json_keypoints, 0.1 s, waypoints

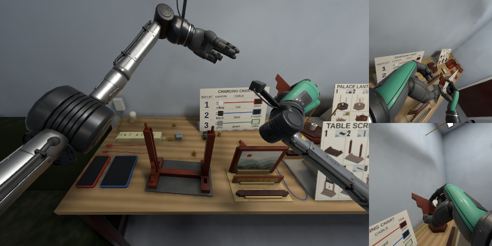R 547 -336 1162, 88 -29 -38, 4 -74 67, 25, tips 14 18 124, 15 73 125, 6 45 62, -10 43 56, -22 42 51. L 593 -148 1273, -49 -80 -35, -87 45 19, 33, tips 15 -23 124, 24 -71 125, 6 -71 126, -10 -40 66, -22 -40 59. Base. Head 0 30. Camera 136 0 1335, 81 0 -59, 0 -100 0
{"right": {"points": [441.9, -300.2, 1206.9, 546.5, -318.7, 1146.5, 548.1, -352.4, 1176.8], "thumb": [13.8, 18.4, 124.2], "index": [14.7, 72.8, 125.2], "middle": [6.5, 44.8, 62.5], "ring": [-10.4, 43.2, 56.1], "little": [-22.1, 42.2, 50.8]}, "left": {"points": [650.8, -52.1, 1314.2, 569.4, -136.5, 1277.6, 615.7, -160.3, 1267.7], "thumb": [14.8, -22.7, 124.2], "index": [23.9, -70.7, 125.2], "middle": [6.1, -70.5, 125.5], "ring": [-9.8, -40.4, 66.1], "little": [-21.8, -39.6, 59.2]}, "base": [0.0, 0.0, 0.000], "head": [-0.001, 0.524]}

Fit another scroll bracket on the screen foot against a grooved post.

{"right": {"points": [433.5, -281.2, 1212.4, 541.7, -304.6, 1163.5, 542.3, -326.5, 1185.0], "thumb": [14.8, 34.3, 121.2], "index": [16.7, 57.0, 121.9], "middle": [6.5, 44.8, 62.4], "ring": [-10.7, 42.6, 55.9], "little": [-21.7, 42.2, 50.7]}, "left": {"points": [650.4, -51.7, 1314.4, 568.7, -135.9, 1277.7, 615.5, -159.9, 1267.6], "thumb": [15.0, -22.1, 123.9], "index": [23.9, -71.1, 125.2], "middle": [6.1, -71.2, 124.8], "ring": [-9.8, -40.4, 65.5], "little": [-21.6, -39.6, 59.3]}, "base": [-0.4, -0.2, 0.000], "head": [-0.006, 0.524]}
